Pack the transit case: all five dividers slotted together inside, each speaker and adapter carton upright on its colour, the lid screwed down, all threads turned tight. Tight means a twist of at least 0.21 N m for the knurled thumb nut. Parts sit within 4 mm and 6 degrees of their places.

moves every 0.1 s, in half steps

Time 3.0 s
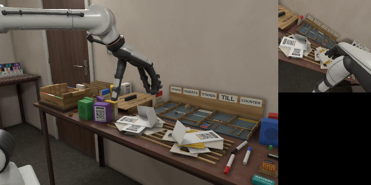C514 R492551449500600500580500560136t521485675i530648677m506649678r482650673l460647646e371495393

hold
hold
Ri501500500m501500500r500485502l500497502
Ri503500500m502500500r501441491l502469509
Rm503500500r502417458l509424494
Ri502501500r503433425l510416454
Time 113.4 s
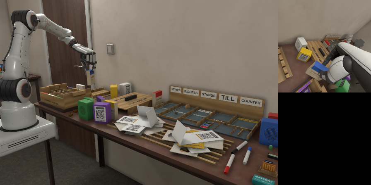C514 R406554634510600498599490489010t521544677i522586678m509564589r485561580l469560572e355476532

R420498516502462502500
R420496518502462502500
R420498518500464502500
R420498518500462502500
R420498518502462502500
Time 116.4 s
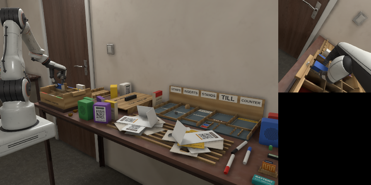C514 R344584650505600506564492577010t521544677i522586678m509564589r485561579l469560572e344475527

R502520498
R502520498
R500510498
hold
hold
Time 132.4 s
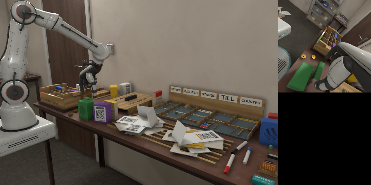C514 R417582573500600500426500567068t521506677i521627678m509562605r486557594l469555585e368471506

hold
R500514498
R500532500
R500538500
R502532500
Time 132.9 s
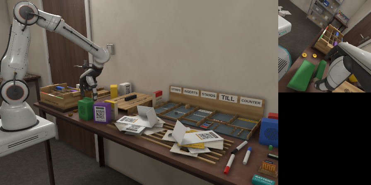C514 R418588573499600500426500567068t521506677i521627678m509562605r486557594l469555585e371472508

R502518500
R500506498
R498498498
hold
hold
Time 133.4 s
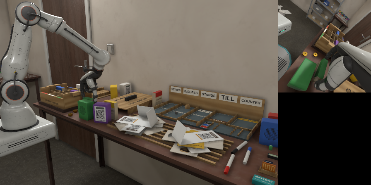C514 R418591573500600500426500567068t521506677i521627678m509562605r486557594l469555585e372472508

hold
R500500500t500506500i500496500
R500502500
Rt500506500i500496500
Rt500505500i500496500
Rt500504500i500496500
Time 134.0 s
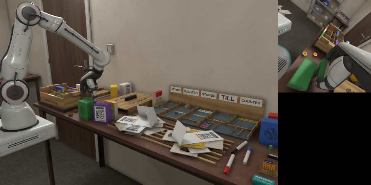C514 R418591573500600500426500567057t521514677i521621678m509562605r486557594l469555585e372472509

Rt500504500i500496500
Rt500504500i500495500
Rt500502500i500498500l501500499
Rt500506500i500495500m500500497r500500498l501500497
Rt500510500i501491500m500499495r500500496l501501496
Rr500500496l501501496
R502490502500502500500t501510499i501489499m500500495r500500496l501501496
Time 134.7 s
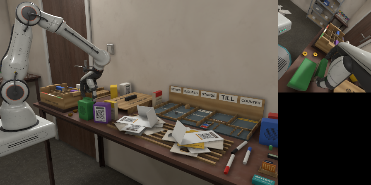C514 R418591573500600500426500567052t521517677i522619678m509561600r486557590l470556580e372472509

R506484508500508500500m500500495r500500496l501501497
R514486516500516500500m500500496r500501496l500501497
R520494522500524500500m500500496r500501496l500501497
R526498528502528498500t500511500m500500496r499501496l500501497
R528498528502530498500m500500496r499501496l500501497
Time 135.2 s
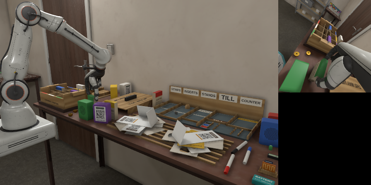C514 R423589579500600500440500580052t521516677i522618678m509562593r486558583l470558575e372472509

R526498528502530498500m500501496l500501497
R522498524502526498500r500502498
R514498518502518498500
R510498512502512498500m500502499r500502498
R504498506502508498500
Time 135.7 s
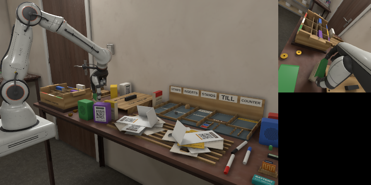C514 R428589585500600500456500590053t521516677i522618678m509564589r486560580l469559573e372472509

R502498500
R500498498500500500500
R500498498
R498498498
hold
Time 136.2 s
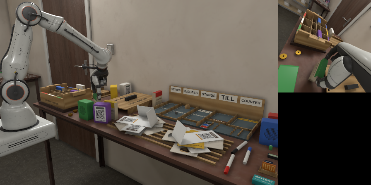C514 R428589585500600500457500590054t521516677i522618678m509564589r486560580l469559572e372472509

hold
hold
R498498498
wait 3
R500502498
R500506498500502500500
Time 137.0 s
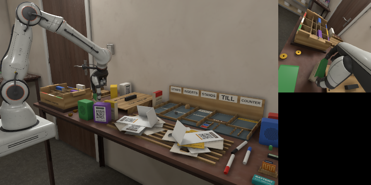C514 R428589585500600500457500590054t521516677i522618678m509564589r486560580l469559572e372472509

R500508496
R502508496
R502504498
hold
hold
Rt501508499i500493500
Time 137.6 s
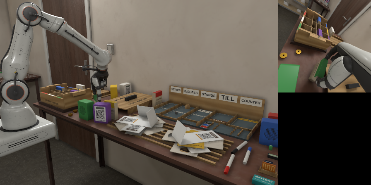C514 R428591585500600500457500591054t521516677i522618678m509564589r486560580l469559572e373472509

Rt500503500i500498500
Rt500499500i500501500
Rt500499500i500501500
Rt500498500i500501500
R498494498t500498500i500502500
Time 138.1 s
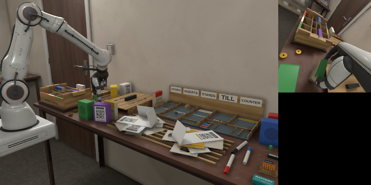C514 R428591585500600500458500591057t521514677i521620678m509564589r486560580l469559572e373472509

R498482498t500494500i500505500m500499503r500499502l500499502
R500468498t500495500m500499508r500496504
R500458498i500502500m500499508r500498508l501497507
R498458498498500500500m500500509r500499506l501498505
R498472500m500499507r500500504
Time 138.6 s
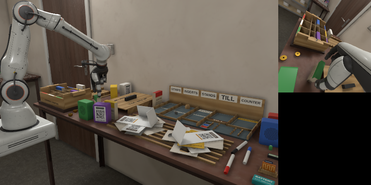C514 R428583584500600500458500591064t521509677i521624678m509563598r486558587l469556579e369471507

R500490500m500499506r500500503l500500502
Rm500499504r500500503l500500502
Rr500500503l500500502
R498500498500502500500t500502500i500496500r500500504l501499504
R498500498502508500500t500508500i500491500
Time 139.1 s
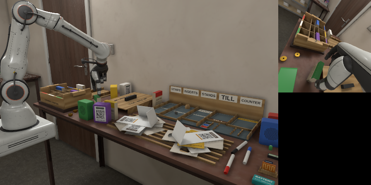C514 R428582585500600499458501591062t521509677i521623678m509562605r486557592l469556582e369471507

R500498498502514500500t500511500i500487500
R500498498502522500500t500511500i500487500
R498498498502530500500t500510500i500488500
R498500498502532498500t500509500i500488500
R500498498502534498500t500509500i500490500
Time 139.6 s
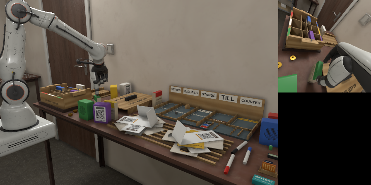C514 R428582585500600501479499598036t521525677i521603678m509562605r486557594l470555584e363470503

R498498498502536498500t500510500i500495500
R498498498504536498500t500501500
R498498498504534498500t500504499i500493499m500500498r500500498l500501499
R500498498502534498500t500504500i500498500m500500501r499500500l500500501
R500498498502534498500t500504500i500498500m499500500l501500500
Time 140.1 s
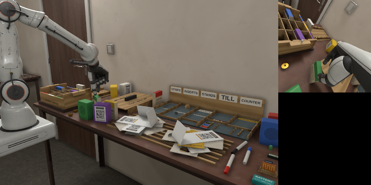C514 R428582584501600502513498599023t521534676i522595678m509561604r486557593l470556584e354468498

R498500498502534496500t500501500i500502500m500500501r500500501l500500501
R498500498502536496500t500501500
R498500500502534498500
R498500498502534498500
R500500498502534498500l501500500
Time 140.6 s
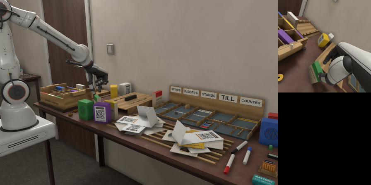C514 R428582584503600503545496589022t522536677i522597678m509561605r486557594l469555585e347468492

R498498500502530498500
R498498500500524498500
R500498498500522498500
R500500500502522500500
R498500500502522500500
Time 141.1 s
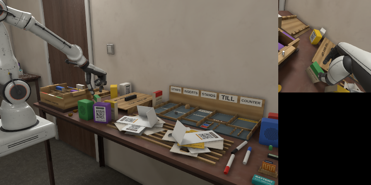C514 R428582584505600504566494575022t522536677i522597678m509561605r486557594l470555585e344469489

R500500500500522500500
R500500498500522500500
R500500498502522498500
R500498498502524498500
R502498500502528500500
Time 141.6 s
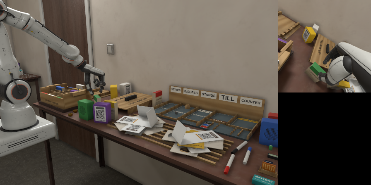C514 R428582584506600504580493560022t522536677i522597678m509561605r486557594l470555585e344469488

R502498500500530500500
R500500500500524498500
R500500500500518498500
R500500498500512500500
hold
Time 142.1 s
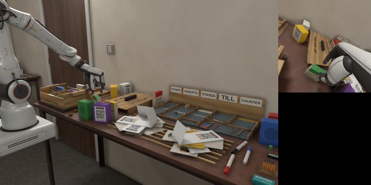C514 R428582585508600504590492542022t522536677i522597678m509561605r486557594l470555585e346469489

R500500498500500500500
hold
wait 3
R502500498
hold
hold
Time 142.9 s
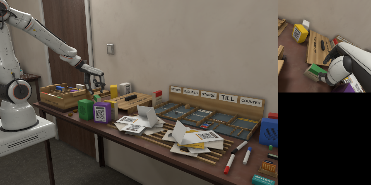C514 R428582584508600504590492542022t522536677i522597678m509561605r486557594l470555585e346469489

R500512500
R500526500500498500500
R500532500
R500528498
R500516498500498498500
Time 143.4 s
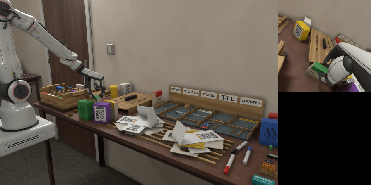C514 R428589584508600503590492543022t522536677i522597678m509561605r486557594l470555585e349468492

hold
R500500498500500500500
hold
hold
Rt500503500i500499500
R500500500t500505500i500497500
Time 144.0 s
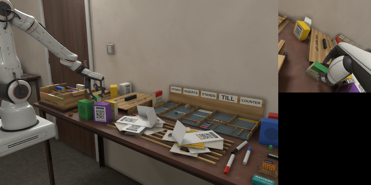C514 R428589584508600503590491543020t522538677i522596678m509561605r486557594l470555585e349468493

hold
Rt499504500i499497500
R500500498t499504500i499497500
Rt500504500i500496500
Rt500504500i500496500
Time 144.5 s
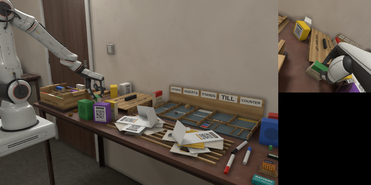C514 R428589584508600503590491543011t521545677i522592678m509561605r486557594l470555585e349468493

Rt500504500i500496500
Rt500499500i500496500
Rt500502499i500497499l500500499
Rt501507498i501495498m500500497r500500497l500501497
R500498498t501511497i501493498m500499495r500500496l501500496
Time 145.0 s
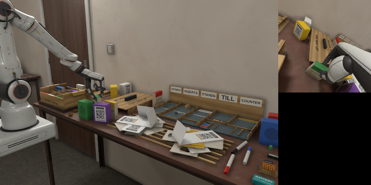C514 R428589584508600503590491543008t521546676i522589677m509562603r486557592l470556583e349468493

Rm500500495r500500496l501501496
Ri501492498m500500495r500500496l501501496
R500498500m500500495r500500496l501501497
Rm500500496r500501496l500501497
Rm500500496r500501496l500501497
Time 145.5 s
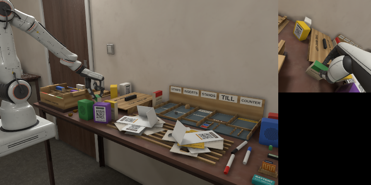C514 R428589585508600503590491543007t521547676i522589678m510562596r486558585l470557577e349468493

R500496498m500500496r500501496l500501497
R500480498m500500496r499501496l500501497
R500458498m500501497r499501497l500501497
R500432498
R498414500m499502498r500502498
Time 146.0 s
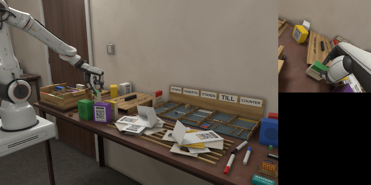C514 R428578584508600504590491543008t521547676i522589678m510563590r486559581l469559573e346469488

R494402502500498500500
R488400506500496500500
R474402514500494500500
R458412520500490502500
R442428528500486502500
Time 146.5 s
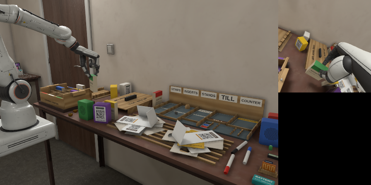C514 R421553588508600505587490548009t521547676i522589678m509564589r486560580l469559572e340471477

R428442536498482502500
R416462542498480502500
R412478544500478502500
R410492544500478502500
R410498546500478502500
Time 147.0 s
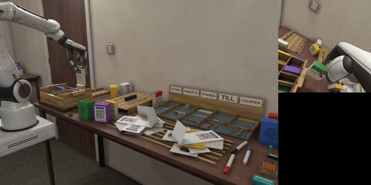C514 R398546599508600505576491564009t521547676i522589678m509564589r486560580l469559572e343472471

R408502548502478502500
R412504544502478504500
R424522536502480504500
R440542530500484504500
R466548518
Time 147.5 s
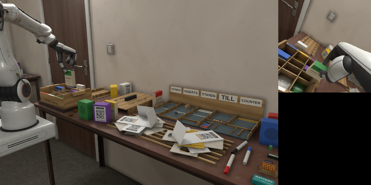C514 R377552609507600506565491576009t521547676i522589678m509564589r486560580l469559572e349471475

R486540506502496502500
R498522498
R500506498
hold
hold
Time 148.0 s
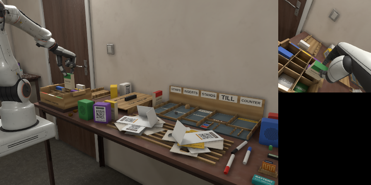C514 R377556610506600507564491576009t521547676i522589678m509564589r486560580l469559572e349470476

R500514500
R498530500502500498500
R498548498
R498558496504498498500
R498568494506500496500
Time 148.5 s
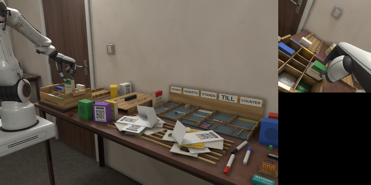C514 R376568610508599509563489577009t521547676i522589678m509564589r486560580l469559572e349470479

R498568494
R498566494504500498500
R498560496504500498500
R498544496
R500530498
